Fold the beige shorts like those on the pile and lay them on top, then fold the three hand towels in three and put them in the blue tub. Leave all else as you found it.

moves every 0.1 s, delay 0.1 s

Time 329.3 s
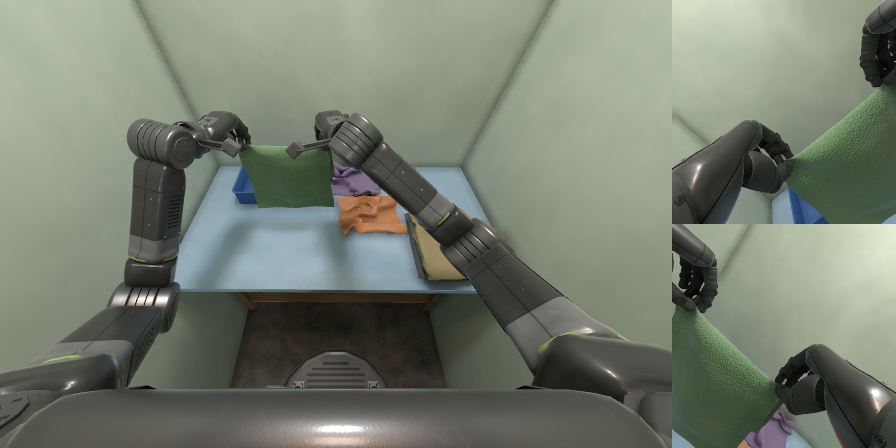C552 R491584376487587547476451584000t517546621i522560626m504555624r488551622l473553610e566593303 L438584376508587548485549414000t517456622i523442625m504442625r487448622l473446609e409608281 E500552

hold
hold
hold
hold
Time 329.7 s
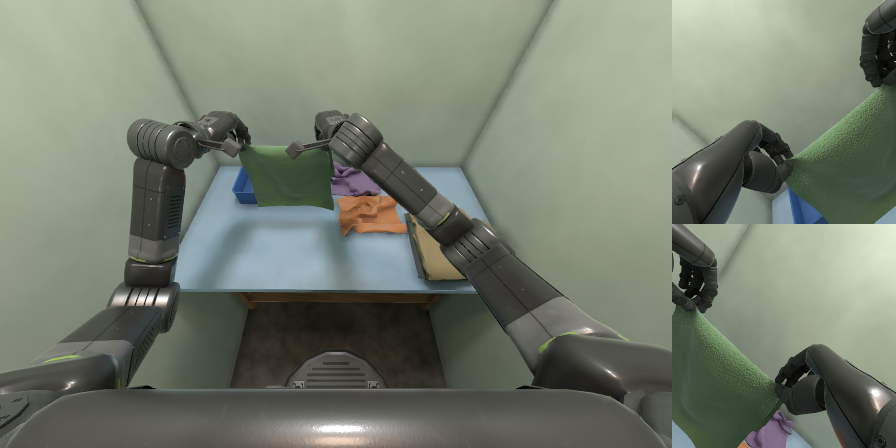C552 R491584376487587547476451584000t517546621i522560626m504555624r488551622l473553610e566593303 L438584376508587548485549414000t517456622i523442625m504442625r487448622l473446609e409608281 E500552

hold
hold
hold
hold
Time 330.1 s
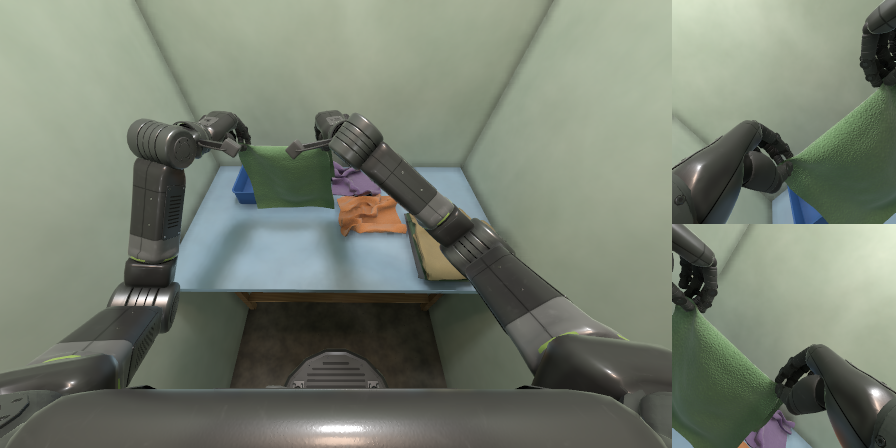C552 R491584376487587547476451584000t517546621i522560626m504555624r488551622l473553610e566593303 L438584376508587548485549414000t517456622i523442625m504442625r487448622l473446609e409608281 E500552

hold
hold
hold
hold
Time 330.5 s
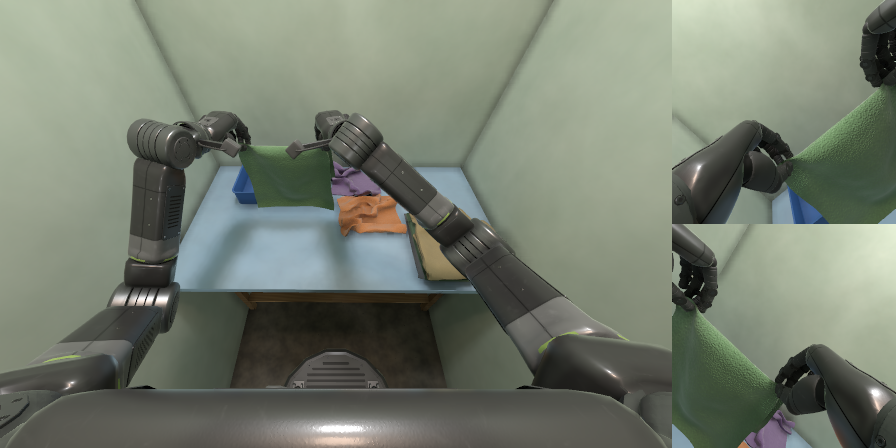C552 R491584376487587547476451584000t517546621i522560626m504555624r488551622l473553610e566593303 L438584376508587548485549414000t517456622i523442625m504442625r487448622l473446609e409608281 E500552

hold
hold
hold
hold
